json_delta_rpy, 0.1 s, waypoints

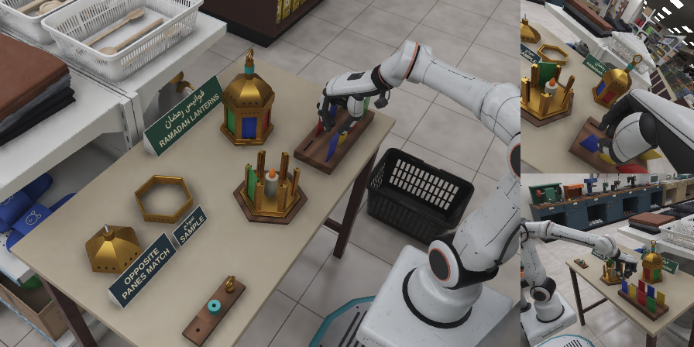R 487 -209 152, 0 1 -100, 100 2 0, 14, tips 22 49 176, 34 84 178, 9 84 178, -14 57 94, -30 55 84. Base. Camera 155 743 1059, 34 -57 -75, -83 -56 5

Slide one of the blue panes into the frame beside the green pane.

{"arm": {"position": {"x": -0.5, "y": -2.8, "z": -10.0}, "rotation": {"roll": -0.8, "pitch": 0.4, "yaw": -0.5}, "thumb": {"thumb_x": 0.1, "thumb_y": -0.3, "thumb_z": 0.1}, "index": {"index_x": -0.2, "index_y": -0.9, "index_z": 0.0}, "ring": {"ring_x": -0.1, "ring_y": 0.1, "ring_z": 0.2}, "little": {"little_x": 0.5, "little_y": 0.0, "little_z": 0.0}}, "base": {"forward": 0.4, "left": 0.2, "turn_left": 0.0}}
